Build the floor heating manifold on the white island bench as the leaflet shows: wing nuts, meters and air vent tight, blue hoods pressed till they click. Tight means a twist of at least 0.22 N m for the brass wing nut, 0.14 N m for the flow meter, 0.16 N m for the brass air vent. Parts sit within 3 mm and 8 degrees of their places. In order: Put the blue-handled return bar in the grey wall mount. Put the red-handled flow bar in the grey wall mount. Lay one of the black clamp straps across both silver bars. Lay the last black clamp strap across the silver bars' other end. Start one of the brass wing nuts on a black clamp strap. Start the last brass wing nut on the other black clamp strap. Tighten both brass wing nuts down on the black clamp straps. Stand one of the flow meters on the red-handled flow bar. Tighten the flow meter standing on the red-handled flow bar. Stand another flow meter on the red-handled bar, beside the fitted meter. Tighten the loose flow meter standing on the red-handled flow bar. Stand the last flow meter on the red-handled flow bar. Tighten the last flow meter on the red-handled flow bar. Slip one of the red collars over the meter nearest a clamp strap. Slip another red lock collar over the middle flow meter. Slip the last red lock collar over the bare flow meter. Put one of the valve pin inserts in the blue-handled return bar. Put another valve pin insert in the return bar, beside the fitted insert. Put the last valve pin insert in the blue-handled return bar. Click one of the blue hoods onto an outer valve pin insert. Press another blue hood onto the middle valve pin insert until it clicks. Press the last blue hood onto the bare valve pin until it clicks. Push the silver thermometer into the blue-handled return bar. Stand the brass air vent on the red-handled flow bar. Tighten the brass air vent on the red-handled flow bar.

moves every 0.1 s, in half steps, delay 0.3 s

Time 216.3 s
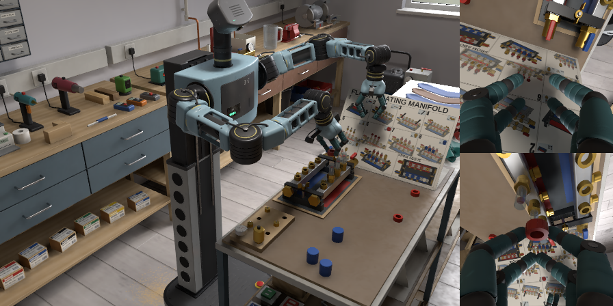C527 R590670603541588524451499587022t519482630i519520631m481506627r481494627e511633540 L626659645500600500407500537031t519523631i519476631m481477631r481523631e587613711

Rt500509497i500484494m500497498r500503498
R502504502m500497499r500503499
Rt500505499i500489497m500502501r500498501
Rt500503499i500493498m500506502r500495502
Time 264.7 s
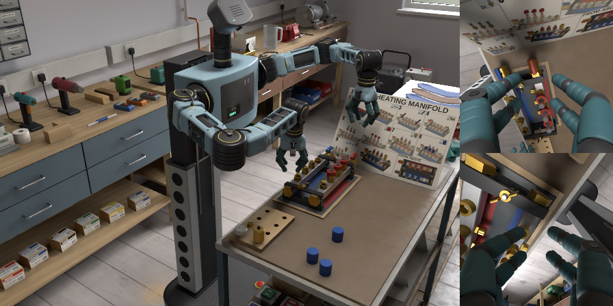C527 R543684586501598519401499512027t519479631i519522632m481521631r481479631e487634522 L614659629500600500562500422037t519527631i519473631m481474631r481527631e592615702

R386540364512500498500
R390542367510500498500
R402540385508500498500
R419534407506500500500
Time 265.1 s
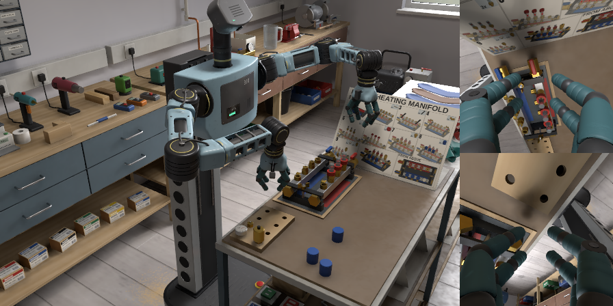C527 R525689564503596526401500512027t519479631i519522632m481521631r481479631e455635516 L614659629500600500562500422037t519527631i519473631m481474631r481527631e592615702

R448522440504500500500
R471512469
hold
hold
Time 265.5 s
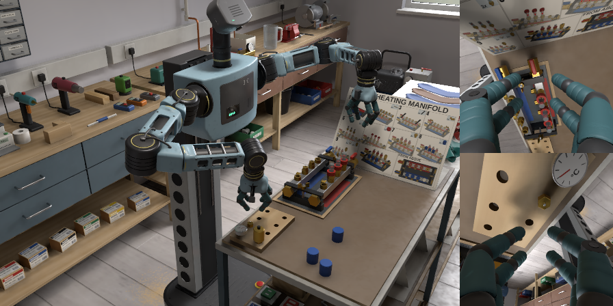C527 R511695548504595531401500512027t519479631i519522632m481521631r481479631e435631519 L614659629500600500562500422037t519527631i519473631m481474631r481527631e592615702

hold
R498498500
R498510500
R498530498500502500500
R498546500
R498552500
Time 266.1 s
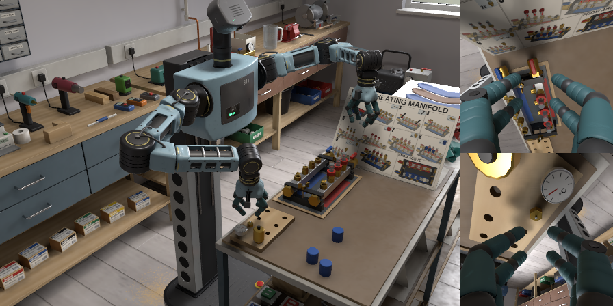C527 R510695547504595531401500512027t519479631i519522632m481521631r481479631e433631520 L614659629500600500562500422037t519527631i519473631m481474631r481527631e592615702

R498544500
R498530500
hold
hold
